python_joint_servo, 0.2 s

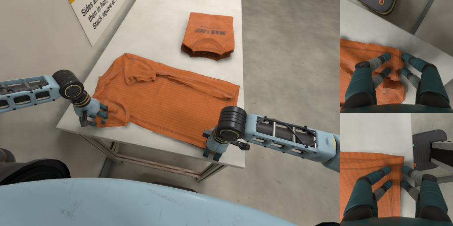R joints 55 43 -88 123 56 -85 -89, 323 -106 817, 0 0 -100, -98 17 0, 21, tips 19 -19 131, 19 18 131, -19 18 131, -19 -17 131. L joints 51 85 -81 117 72 -65 -30, 353 371 819, 0 0 -100, -42 91 0, 22, tips 19 19 131, 19 -19 131, -19 -20 131, -19 19 131. Torso joints 716. Base. Head 12 60. Camera 118 14 1399, 48 10 -87, 20 -98 0
right.servo_j([0.954, 0.747, -1.541, 2.144, 0.976, -1.488, -1.552])
right.gripper.move(0.021)
right.move_thumb(0.019, -0.019, 0.131)
right.move_index(0.019, 0.018, 0.131)
right.move_middle(-0.019, 0.018, 0.131)
right.move_ring(-0.019, -0.017, 0.131)
left.servo_j([0.887, 1.482, -1.411, 2.038, 1.263, -1.137, -0.521])
left.gripper.move(0.022)
left.move_thumb(0.019, 0.019, 0.131)
left.move_index(0.019, -0.019, 0.131)
left.move_middle(-0.019, -0.020, 0.131)
left.move_ring(-0.019, 0.019, 0.131)
torso.move(0.716)
base.move(0.000, 0.000, 0.000)
head.move(0.202, 1.051)

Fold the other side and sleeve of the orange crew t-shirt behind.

right.servo_j([0.948, 0.747, -1.546, 2.146, 0.968, -1.485, -1.547])
right.gripper.move(0.013)
right.move_thumb(0.019, -0.015, 0.131)
right.move_index(0.019, 0.013, 0.131)
right.move_middle(-0.019, 0.013, 0.131)
right.move_ring(-0.019, -0.011, 0.131)
left.servo_j([0.884, 1.490, -1.411, 2.038, 1.266, -1.132, -0.528])
left.gripper.move(0.015)
left.move_thumb(0.019, 0.016, 0.131)
left.move_index(0.019, -0.015, 0.131)
left.move_middle(-0.019, -0.016, 0.131)
left.move_ring(-0.019, 0.015, 0.131)
head.move(0.201, 1.051)
